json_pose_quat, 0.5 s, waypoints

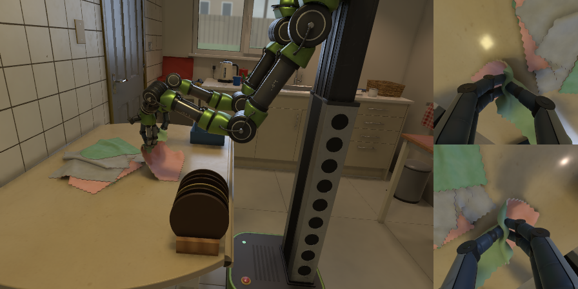R 629 -99 923, 0 0 -100, -72 -69 0, 0, tips 0 -9 146, 12 5 147, -12 5 147. L 630 98 922, 0 0 -100, 72 -69 0, 0, tips 0 7 143, 12 -8 145, -12 -8 145. Base. Camera 305 1119 1342, 3 -93 -36, -100 -6 6
{"right": {"position": [0.629, -0.099, 0.923], "rotation": [0.002, -0.920, 0.392, -0.001], "gripper": 0.000, "thumb": [0.000, -0.009, 0.146], "index": [0.012, 0.005, 0.147], "middle": [-0.012, 0.005, 0.147]}, "left": {"position": [0.630, 0.098, 0.922], "rotation": [0.001, 0.920, 0.392, 0.000], "gripper": 0.000, "thumb": [0.000, 0.007, 0.143], "index": [0.012, -0.008, 0.145], "middle": [-0.012, -0.008, 0.145]}, "base": [0.000, 0.000, 0.000]}

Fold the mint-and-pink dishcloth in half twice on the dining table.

{"right": {"position": [0.594, -0.100, 0.997], "rotation": [0.000, -0.908, 0.420, 0.001], "thumb": [0.000, 0.014, 0.133], "index": [0.012, -0.011, 0.138], "middle": [-0.012, -0.011, 0.138]}, "left": {"position": [0.594, 0.098, 0.996], "rotation": [0.002, 0.906, 0.424, 0.001], "thumb": [0.000, -0.001, 0.140], "index": [0.012, -0.001, 0.142], "middle": [-0.012, -0.001, 0.143]}}
